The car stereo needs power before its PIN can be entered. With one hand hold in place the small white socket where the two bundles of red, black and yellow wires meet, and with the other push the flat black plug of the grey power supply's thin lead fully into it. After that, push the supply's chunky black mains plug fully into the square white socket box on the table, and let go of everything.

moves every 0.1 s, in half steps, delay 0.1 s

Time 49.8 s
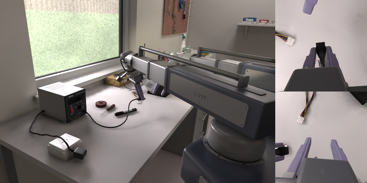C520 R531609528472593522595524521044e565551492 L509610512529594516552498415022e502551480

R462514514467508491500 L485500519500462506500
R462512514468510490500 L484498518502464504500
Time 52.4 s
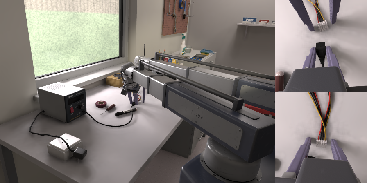C520 R507626537498597474600500492044e524566534 L500623523514591539594500467022e503566476

L500496500
hold
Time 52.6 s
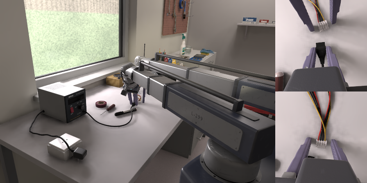C520 R507626537498597474600500492044e524566534 L500623523514591538594500467022e503566476

hold
hold
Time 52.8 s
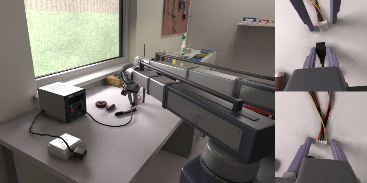C520 R507626537498597474600499492044e524566534 L500623523514591539594500467022e503566476

R500498500500500500460
R500498500500500500460
R501498499500500500460
hold
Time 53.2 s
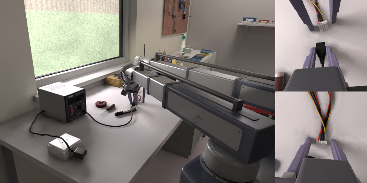C520 R507626537499597474600499492040e524566534 L500623523514591539594500467022e503566476

hold
R500498500500500500465
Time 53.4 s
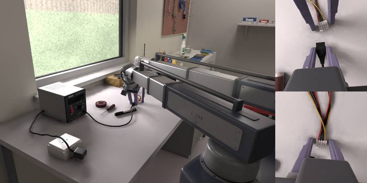C520 R507626537499597474600499492026e524566533 L500623523514591539594500467022e503566476

hold
hold
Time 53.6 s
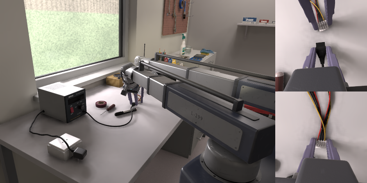C520 R507626537499597474600499492023e524566534 L500623523514591539594500467022e503566476

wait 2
R501496499499506501500 L503498503
R500496500499514501500 L505500507499500501500
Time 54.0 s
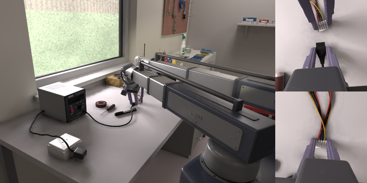C520 R507626537498597474600499491023e524566534 L500623523514591539594500467022e503566476

R500496500497524503500 L508500512496500502500
R499494501496528502500 L509502514496498502500
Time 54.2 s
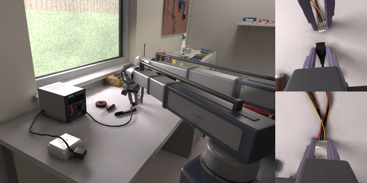C520 R506626537496596473599500484023e525566534 L500623524513592537594500467022e504566478

R500494500493532502500 L511502515496498502500
R497492500493530502500 L511502515496500502500
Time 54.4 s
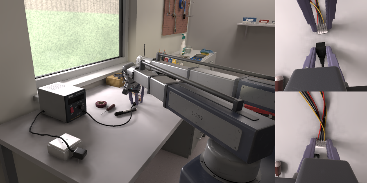C520 R506626537492596472596500473023e527566535 L501624525512592536595500468022e505566480

R499494499496526502500 L509500514496500502500
R499494499496518502500 L505498510
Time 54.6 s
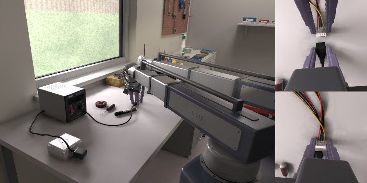C520 R506626537488595471593500463023e529566535 L502624527512593534595500468022e506566483

R499496499499510501500 L504498504499500501500
R500496500
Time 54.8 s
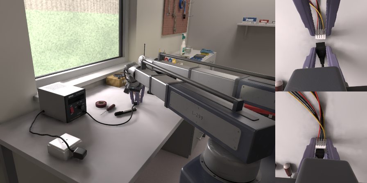C520 R506625537487595471592500460023e529566536 L502624528511593534595500468022e506566484

hold
hold
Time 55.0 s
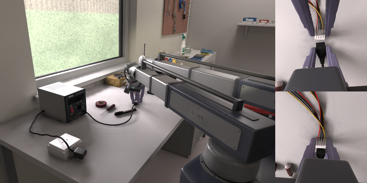C520 R506625537487595471592500460023e529566535 L503624528511593534595500468022e506566484

hold
hold
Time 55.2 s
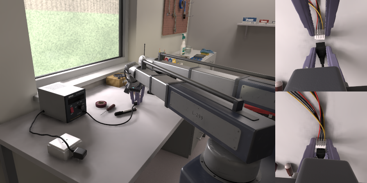C520 R506625537487595471592500460023e530566535 L503624528511593534595500468022e506566484

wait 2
L502498504499498501500
L500498508
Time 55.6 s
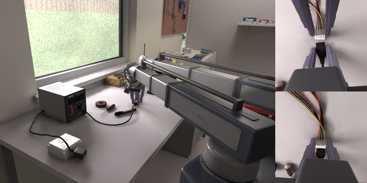C520 R506625537487595471592500460023e530566535 L503625528511594534595500468022e506566484

L502498510
L502498507
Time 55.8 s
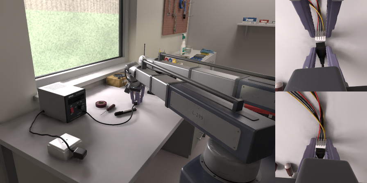C520 R506625537487595471592500460023e530566535 L503625529511594533595501468022e507566485

L506498503
L506496500500502500500
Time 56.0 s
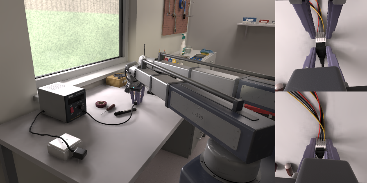C520 R506625537487595471592500460023e530566535 L503625530510594533595501468022e507566486

L504498498500512500500
L501498501499520499500
